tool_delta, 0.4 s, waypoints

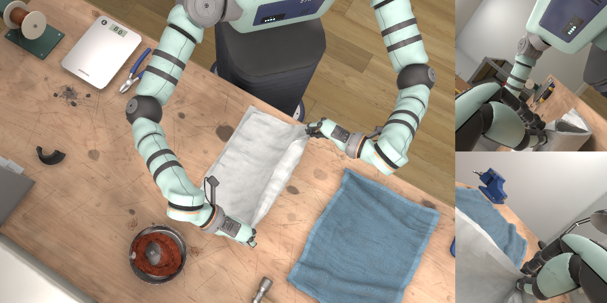R 52 921 61, 33 93 -16, 81 -37 -46, 0, tips 13 31 105, 19 41 105, 2 38 105. L 215 919 332, -47 85 23, 72 53 -46, 0, tips 10 -26 106, 19 -36 103, 7 -40 106. Camera 1040, 0 96 29, 100 0 0

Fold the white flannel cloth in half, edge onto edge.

R496515560511497502500t501520491i498486493m502494496 L501557524486500500500t505475491i498505497m498507495
